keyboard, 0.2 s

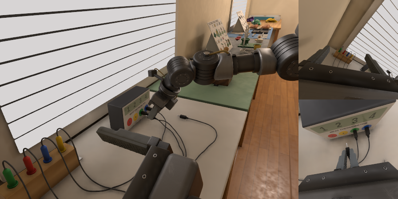R -1 379 633, -42 87 25, 51 0 86, 11. L -85 171 153, -84 7 53, 47 -37 80, 110. Camera 439, -2 45 89, 100 4 0

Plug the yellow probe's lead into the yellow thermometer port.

R> a18 f11 w6 x11
